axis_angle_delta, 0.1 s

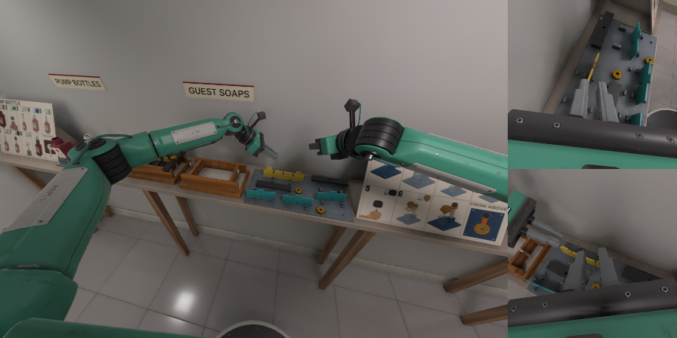R 636 -164 1044, 74 34 -57, 42 -91 0, 18. L 697 -33 953, 5 -77 -63, -100 -7 1, 12. Base. Camera 140 5 1352, 76 6 -65, 8 -100 0

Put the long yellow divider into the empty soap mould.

right position: 0.0 0.0 0.0; rotation: 0.03 0.99 -0.14 0.1
left position: 0.6 -3.4 -3.1; rotation: 0.03 -0.06 -1.00 7.0
base: 0.0 0.0 0.0
